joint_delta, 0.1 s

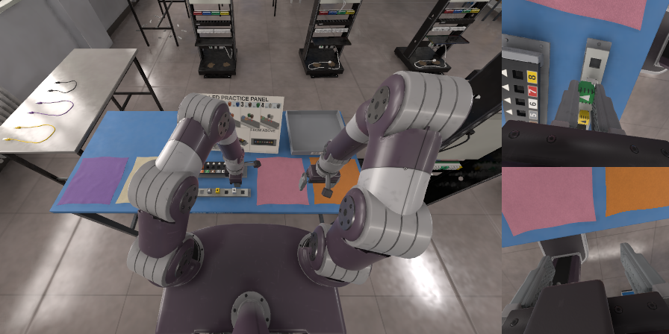R joints 13 10 28 125 0 17 -12, 318 -247 201, -1 0 -100, 0 -100 0, 94. L joints -21 37 30 100 0 13 111, 390 59 93, 1 0 -100, -100 1 -1, 21. Torso joints 771. Base. Camera 10 -2 852, 52 0 -85, 0 -100 0

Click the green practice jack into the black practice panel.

R500500500500499500501500 L549510490482493518458479 B500500500
